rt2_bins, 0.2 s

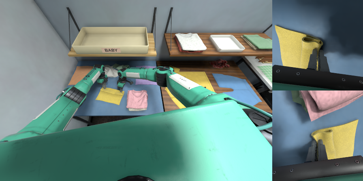R 590 50 22, -26 23 -94, -86 39 34, 5. L 662 210 21, -33 5 -94, 85 -42 -32, 5. Base. Camera 123 -12 807, 49 -9 -87, -18 -98 0

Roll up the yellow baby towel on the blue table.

0 124 129 135 119 112 127 243 125 130 135 120 114 130 241 128 128 128
